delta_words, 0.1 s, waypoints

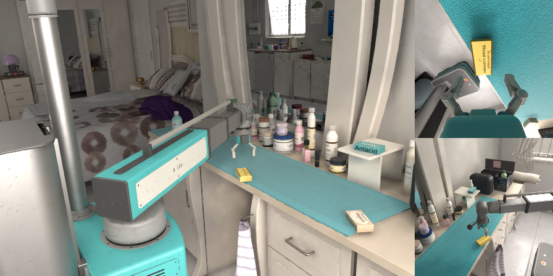R 121 527 1454, 0 100 0, 99 0 12, 70. Camera 625, -2 29 96, 100 6 0

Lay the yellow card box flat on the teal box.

R down 28
